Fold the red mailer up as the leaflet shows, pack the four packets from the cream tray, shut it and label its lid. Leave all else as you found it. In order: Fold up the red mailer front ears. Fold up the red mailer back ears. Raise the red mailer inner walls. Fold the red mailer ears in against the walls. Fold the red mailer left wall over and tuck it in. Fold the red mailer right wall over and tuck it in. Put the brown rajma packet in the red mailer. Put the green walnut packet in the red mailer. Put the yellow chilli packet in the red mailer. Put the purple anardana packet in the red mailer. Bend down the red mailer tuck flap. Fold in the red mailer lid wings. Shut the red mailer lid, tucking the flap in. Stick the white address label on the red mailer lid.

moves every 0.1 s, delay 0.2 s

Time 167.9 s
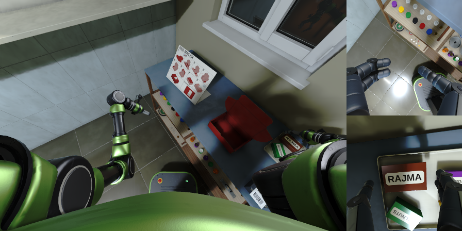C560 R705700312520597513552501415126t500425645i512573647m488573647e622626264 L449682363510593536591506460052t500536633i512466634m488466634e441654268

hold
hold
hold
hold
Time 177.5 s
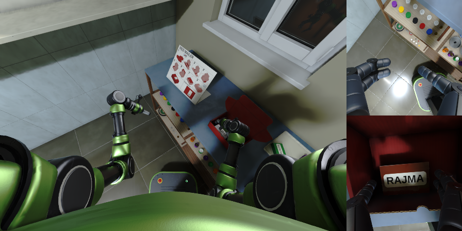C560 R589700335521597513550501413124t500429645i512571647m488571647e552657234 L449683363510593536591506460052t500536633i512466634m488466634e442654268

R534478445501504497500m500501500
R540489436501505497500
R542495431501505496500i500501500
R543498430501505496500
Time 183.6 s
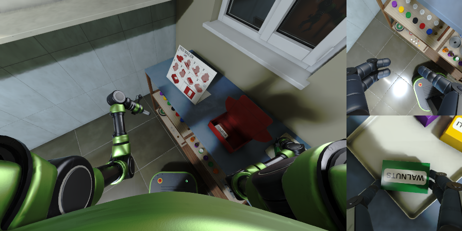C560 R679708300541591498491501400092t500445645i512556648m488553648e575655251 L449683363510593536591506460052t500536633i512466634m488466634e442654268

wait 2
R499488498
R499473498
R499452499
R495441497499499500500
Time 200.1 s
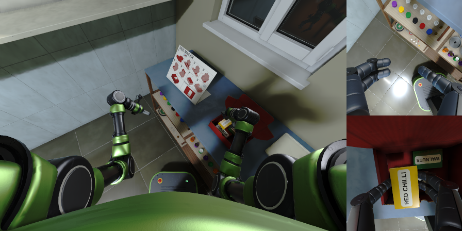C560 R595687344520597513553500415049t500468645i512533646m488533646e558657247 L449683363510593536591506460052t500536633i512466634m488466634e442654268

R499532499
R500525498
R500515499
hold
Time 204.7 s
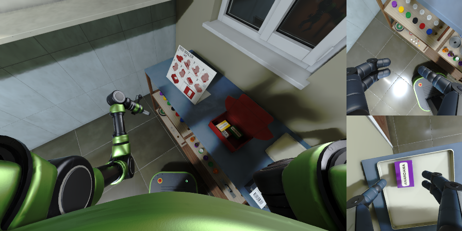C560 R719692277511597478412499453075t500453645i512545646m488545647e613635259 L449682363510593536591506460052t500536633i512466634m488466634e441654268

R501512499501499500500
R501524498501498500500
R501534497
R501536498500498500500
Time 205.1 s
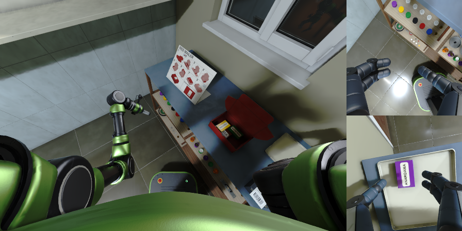C560 R719693278511597479412500453075t500453645i512545646m488545647e614635259 L449682363510593536591506460052t500536633i512466634m488466634e441654268

R500534498
R500530499
R499521499
hold
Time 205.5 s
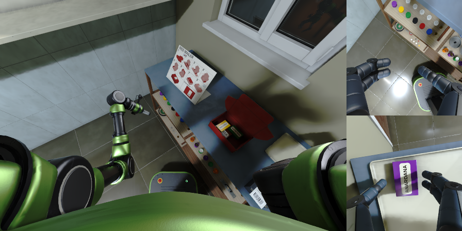C560 R720705277511597479413499451075t500453645i512545646m488545647e616633259 L449682363510593536591506460052t500536633i512466634m488466634e441654268

hold
R499500499
hold
hold
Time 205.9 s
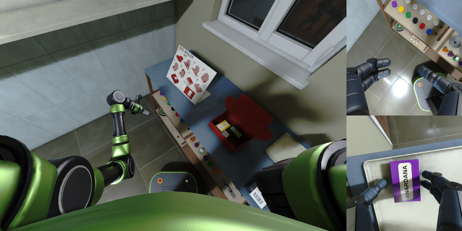C560 R720709277511597479413500451075t500453645i512545646m488545647e617632259 L449682363510593536591506460052t500536633i512466634m488466634e441654268

hold
hold
hold
R498498499
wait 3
Rt500505500i500496500m500496500
Rt500506500i500495500m500495500
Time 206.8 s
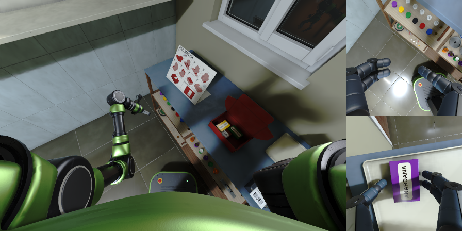C560 R719709277511597479413500451075t500453645i512545646m488545647e617633259 L449682363510593536591506460052t500536633i512466634m488466634e441654268

Ri500495500
Rt500505500i500495500m500495500
Rt500505500i500495500m500495500
Rt500505500i500495500m500495500
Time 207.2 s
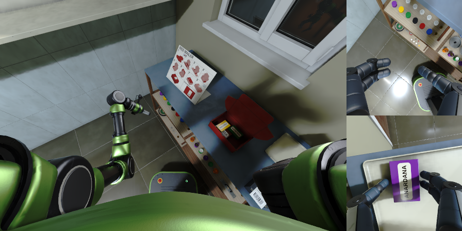C560 R719709277511597479413500451066t500458645i512541646m488541647e617633259 L449682363510593536591506460052t500536633i512466634m488466634e441654268

Rt500505500i500495500m500495500
Rt500505500i500495500m500495500
Rt500505500i500495500m500495500
Rt500503500i500498500m500498500
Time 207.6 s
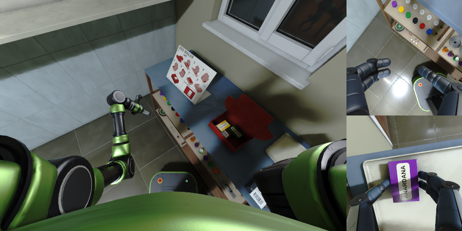C560 R719709277511597479413500451053t500465645i512535647m488535647e617633259 L449682363510593536591506460052t500536633i512466634m488466634e441654268

Rt500510498i500492498m500492498
Rt500517496i500486497m500486497
Rt500520495i500485497m500484497
Rt500520495i500484497m500484497
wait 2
R499484499
R499469499
R498451499
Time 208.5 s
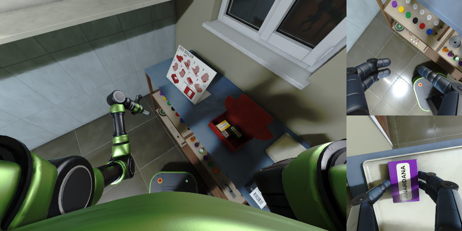C560 R719709277511597479413500451049t500467645i512533646m488533646e617633259 L449682363510593536591506460052t500536633i512466634m488466634e441654268

R493441499500498500500
R474445500500490500500
R452458501500481500500
R432475502500474500500
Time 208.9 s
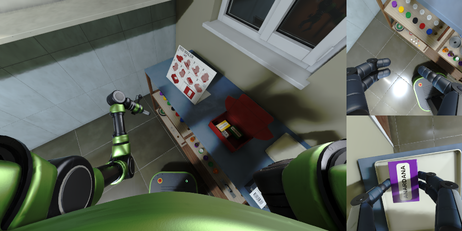C560 R719697277512597479413500451049t500467645i512533646m488533647e614635258 L449682363510593536591506460052t500536633i512466634m488466634e441654268

R422486502500469500500
R417494502500467500500
R416497502500466501500
R416499502500466501500
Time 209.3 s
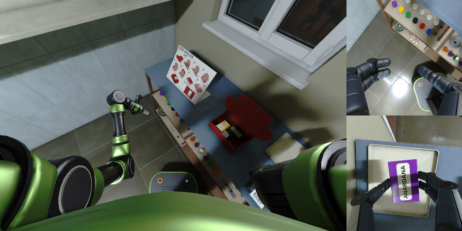C560 R699686278518597483430501429049t500467645i512533646m488533647e597646254 L449682363510593536591506460052t500536633i512466634m488466634e441654268

R416499503500467501500
R416499503500467501500
R416499503500466501500
R416499502500466501500
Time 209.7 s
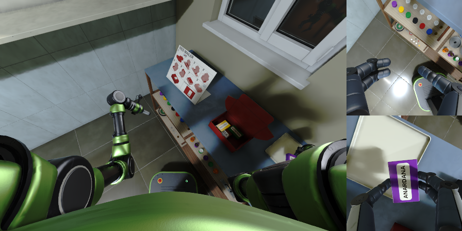C560 R673686280523597490460500409049t500467645i512533646m488533647e576655248 L449682363510593536591506460052t500536633i512466634m488466634e441654268

R416499504501466501500
R418499510501467501500
R422499519500468501500
R429500533500470501500
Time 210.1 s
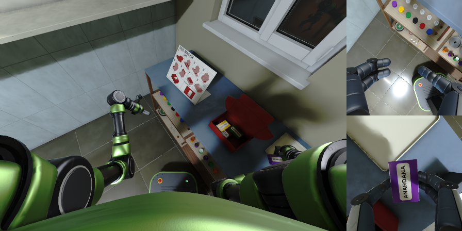C560 R651686281525597497490500400049t500467645i512533646m488533647e556657243 L449683363510593536591506460052t500536633i512466634m488466634e441654268

R438501547500472501500
R449502559500476501500
R459502567501480501500
R465502572501482501500
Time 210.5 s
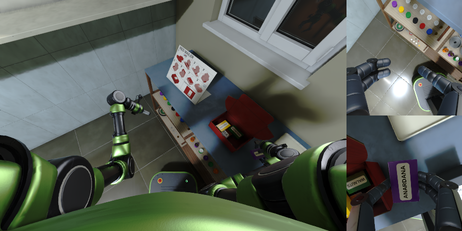C560 R626685293524597506527499404049t500467645i512533646m488533646e543656238 L449683363510593536591506460052t500536633i512466634m488466634e442654268

R468502573501484501500
R471501567501486501500
R476501556501488501500
R483500538501492501500
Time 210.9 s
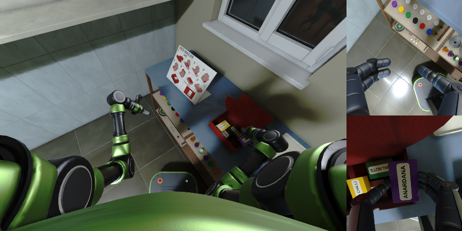C560 R616686315522597510545499411049t500467645i512533646m488533647e549657237 L449683363510593536591506460052t500536633i512466634m488466634e441654268

hold
hold
hold
hold
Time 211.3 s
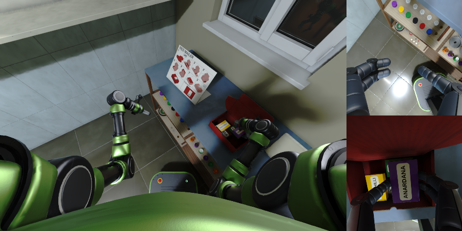C560 R611686327521597512552500415049t500467645i512533646m488533647e555657242 L449683363510593536591506460052t500536633i512466634m488466634e441654268

hold
hold
hold
R500500499
R501500499
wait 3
R500512499
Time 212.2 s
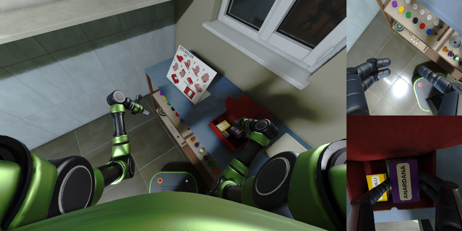C560 R611686327521597513552500415049t500467645i512533646m488533647e555657242 L449683363510593536591506460052t500536633i512466634m488466634e441654268

R500525499
R499535499
R499537499
R499532499
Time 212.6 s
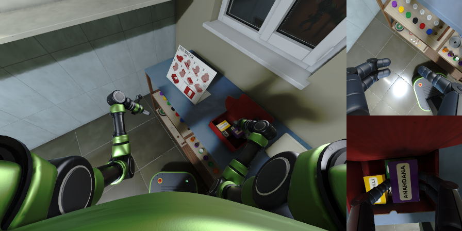C560 R611691328520597513553500415049t500467645i512533646m488533647e555657242 L449683363510593536591506460052t500536633i512466634m488466634e441654268

R500525498
R500515499
hold
hold
